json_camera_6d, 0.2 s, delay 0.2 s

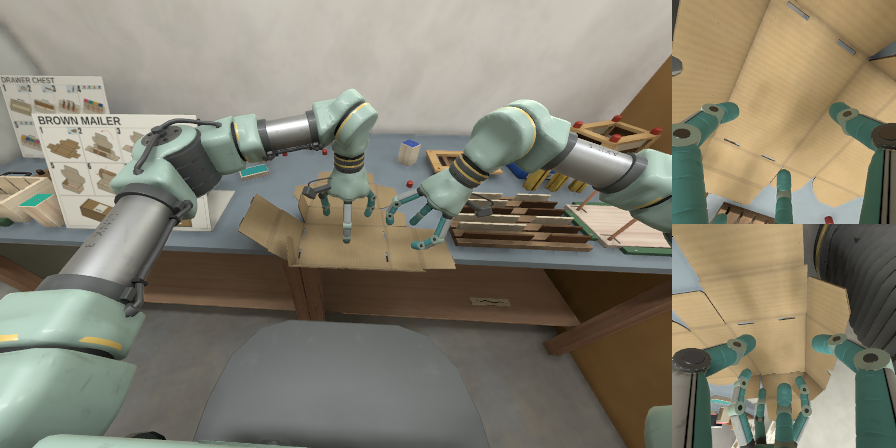R 160 8 497, -42 61 68, -60 37 -71, 67, tips 0 -42 147, 36 21 147, -36 21 147. L 27 -10 553, 1 71 71, -84 -37 39, 103, tips 0 60 146, 52 -30 147, -52 -30 147. Base. Head 3 45. Camera 466, 0 -71 -71
{"right": {"position": [0.160, 0.008, 0.497], "rotation": [0.682, 0.702, -0.208, -0.601, 0.374, -0.706], "gripper": 0.067, "thumb": [0.000, -0.042, 0.147], "index": [0.036, 0.021, 0.147], "middle": [-0.036, 0.021, 0.147]}, "left": {"position": [0.027, -0.010, 0.553], "rotation": [-0.539, 0.598, -0.593, -0.842, -0.374, 0.388], "gripper": 0.103, "thumb": [0.000, 0.060, 0.146], "index": [0.052, -0.030, 0.147], "middle": [-0.052, -0.030, 0.147]}, "base": [0.000, 0.000, 0.000], "head": [0.051, 0.781]}

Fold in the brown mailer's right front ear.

{"right": {"position": [0.184, 0.051, 0.475], "rotation": [0.186, 0.929, -0.321, -0.765, -0.068, -0.641], "gripper": 0.067, "thumb": [0.000, -0.042, 0.147], "index": [0.036, 0.021, 0.147], "middle": [-0.036, 0.021, 0.147]}, "left": {"position": [0.039, 0.037, 0.603], "rotation": [-0.544, 0.592, -0.594, -0.839, -0.384, 0.385], "gripper": 0.104, "thumb": [0.000, 0.060, 0.146], "index": [0.052, -0.030, 0.147], "middle": [-0.052, -0.030, 0.147]}, "base": [0.000, 0.000, 0.000], "head": [0.049, 0.781]}
